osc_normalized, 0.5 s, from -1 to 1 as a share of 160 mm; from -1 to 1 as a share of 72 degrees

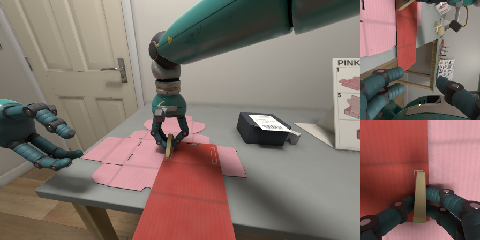R 435 209 838, 1 0 -100, -35 94 0, 7, tips 0 -13 146, 12 13 146, -12 10 147. L 245 301 919, 31 -90 -31, 10 -29 95, 40, tips 0 29 145, 12 -28 147, -12 -29 146. Base. Head 28 25. Camera 188 43 1048, 80 43 -42, 48 -88 0

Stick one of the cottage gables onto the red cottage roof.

[0.001, -0.002, -0.002, 0.000, 0.000, 0.000, 0.62, 0.000, -0.108, 0.022, 0.000, 0.094, 0.015, 0.000, 0.120, 0.021, 0.000, 0.000, 0.000, 0.000, 0.000, 0.000, 0.36, 0.000, 0.000, 0.000, 0.000, 0.000, 0.000, 0.000, 0.000, 0.000, 0.000, 0.000, 0.000, 0.000, 0.000]
